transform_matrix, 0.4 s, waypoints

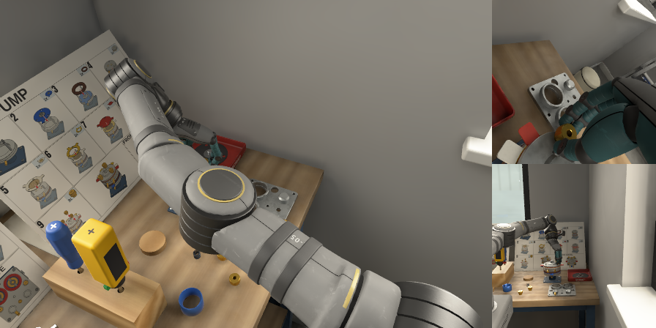R 479 -263 107, 0 -1 -100, -96 -28 0, 13, tips 11 26 105, 20 52 106, 5 52 106. Base. Camera 143 204 638, 33 -64 -69, -90 -43 -3
matrix: 0.282 -0.959 0.001 0.479 -0.959 -0.282 -0.006 -0.263 0.006 0.000 -1.000 0.107; gripper: 0.013; thumb: 0.011 0.026 0.105; index: 0.020 0.052 0.106; middle: 0.005 0.052 0.106
base: 0.000 0.000 0.000

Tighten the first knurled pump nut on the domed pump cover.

matrix: 0.856 -0.517 -0.002 0.479 -0.517 -0.856 0.000 -0.263 -0.001 0.001 -1.000 0.108; gripper: 0.020; thumb: 0.012 0.022 0.105; index: 0.020 0.056 0.106; middle: 0.005 0.058 0.106
